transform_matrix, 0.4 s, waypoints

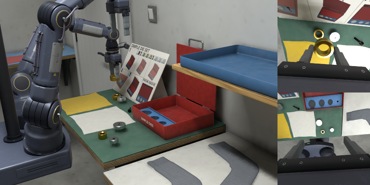R 423 -140 1299, 0 0 -100, 0 -100 0, 110. L 557 267 998, 0 0 -100, 0 -100 0, 55. Base. Camera -162 -1421 1514, 43 84 -32, 88 -47 -6
right matrix: 1.000 0.000 -0.001 0.423 0.000 -1.000 -0.001 -0.140 -0.001 0.001 -1.000 1.299; gripper: 0.110
left matrix: 1.000 0.002 -0.003 0.557 0.002 -1.000 0.001 0.267 -0.003 -0.001 -1.000 0.998; gripper: 0.055
base: 0.000 0.000 0.000

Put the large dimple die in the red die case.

right matrix: 1.000 0.000 -0.001 0.423 0.000 -1.000 0.000 -0.140 -0.001 0.000 -1.000 1.298
left matrix: 1.000 0.000 -0.002 0.559 0.000 -1.000 -0.002 0.116 -0.002 0.002 -1.000 0.999; gripper: 0.045
